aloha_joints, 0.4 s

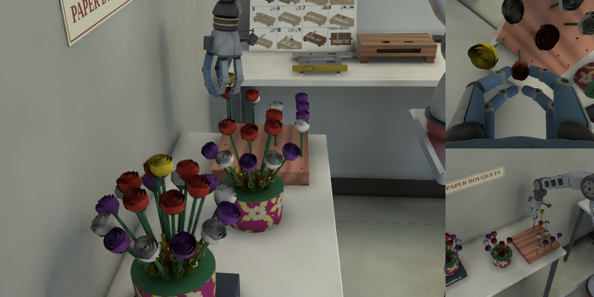R joints -2 28 99 6 46 -130, 881 38 127, 11 8 -99, -62 79 -1, 24, tips 19 -19 146, 18 21 146, -18 11 143, -18 -10 143. Torso joints 370. Camera 705 1178 575, 14 -87 -47, -99 -13 -5
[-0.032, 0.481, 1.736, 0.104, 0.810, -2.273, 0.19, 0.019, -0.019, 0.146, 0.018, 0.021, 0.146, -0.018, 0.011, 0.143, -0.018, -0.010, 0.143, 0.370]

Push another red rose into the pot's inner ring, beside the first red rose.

[-0.073, 0.422, 1.657, 0.102, 0.961, -2.190, 0.07, 0.019, -0.017, 0.145, 0.018, 0.017, 0.145, -0.018, 0.016, 0.145, -0.018, -0.017, 0.145, 0.370]
